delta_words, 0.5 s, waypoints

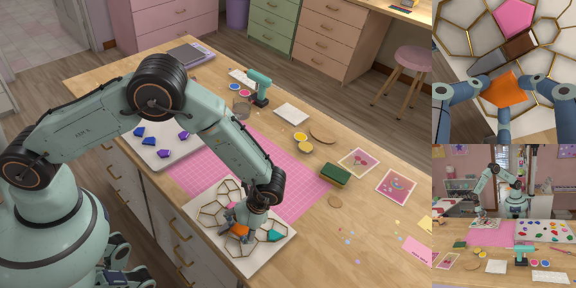R 95 838 476, -19 98 11, 93 21 -31, 43, tips 0 -29 146, 25 14 146, -27 16 146. Base. Camera 891, 2 71 70, 100 -2 0

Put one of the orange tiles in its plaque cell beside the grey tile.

R right 2 down 11 away 6 tipaway 1 cw 2 tipleft 2 close 15t500508497i491495497m510493496 B500500500
